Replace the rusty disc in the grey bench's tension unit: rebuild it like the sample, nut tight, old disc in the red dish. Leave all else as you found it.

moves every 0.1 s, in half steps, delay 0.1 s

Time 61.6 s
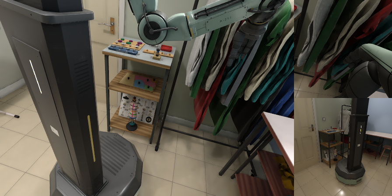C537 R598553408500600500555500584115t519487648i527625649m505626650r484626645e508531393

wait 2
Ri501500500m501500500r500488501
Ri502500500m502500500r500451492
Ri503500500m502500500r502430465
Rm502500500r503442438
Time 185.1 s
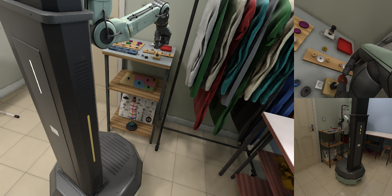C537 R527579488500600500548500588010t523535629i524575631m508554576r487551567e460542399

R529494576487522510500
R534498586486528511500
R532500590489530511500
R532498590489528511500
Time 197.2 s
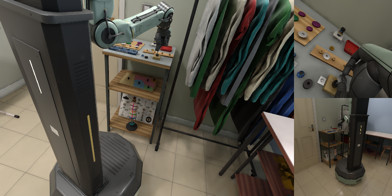C537 R527583488500600500531500595010t522535629i524575631m508555576r486552567e461542400

R500524500
R500524500
R500518500
R500510500
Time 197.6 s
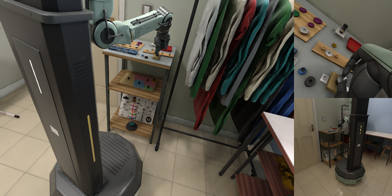C537 R527588488500600500531500595010t522535629i524575631m508555576r486552567e460542399

R500504500
hold
hold
R500500500t500505498i501494497
Rt500502499i500498499
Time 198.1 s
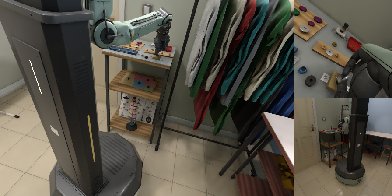C537 R527589488500600500531500595010t522535629i524575631m508555576r486552567e460542399

Rt500499500i500501500
hold
Rt500498500i500501500
Rt500496500i499505500m500499505r500498505
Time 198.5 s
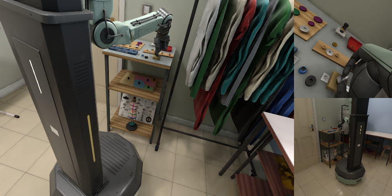C537 R527590488500600500531500595012t522535629i524576631m508555576r486552567e460542399

Rt500493501i499508500m500498509r500498506
Rt500496500m500498509r500499506
Rm500500507r500499506
Rm500500505r500499506
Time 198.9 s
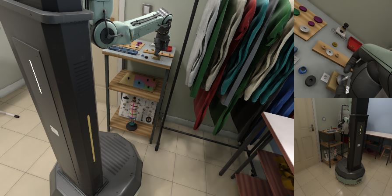C537 R527589488500600500531500595020t522529629i523583631m508552585r486550573e460542399

Rr500498505
Rr500499503
hold
hold
R500492500
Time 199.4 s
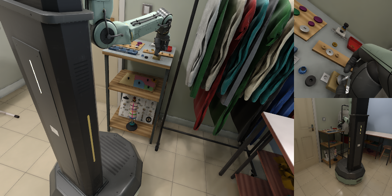C537 R527589488500600500531500595020t522529629i523584631m508552589r487548580e460542399

R500482500
R499468501
R494456509
R486454531
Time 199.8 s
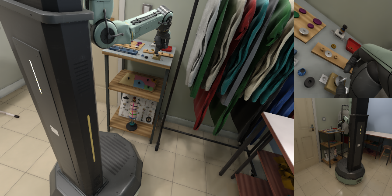C537 R527586488500600500531500595020t522529629i523584631m508552589r487548580e461542400

R479460555
R470478574500498500500
R467496582
R470522571500498500500
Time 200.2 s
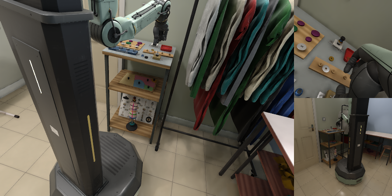C537 R523577499500600500531500595020t522529629i523584631m508552589r487548580e465542404

R477542553
R488552527
R497550506
R501538499
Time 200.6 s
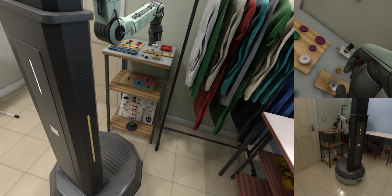C537 R517585511500600499530501595020t522529629i523584631m508552589r487548580e467542409

R501524499
R500512497
hold
R500500500
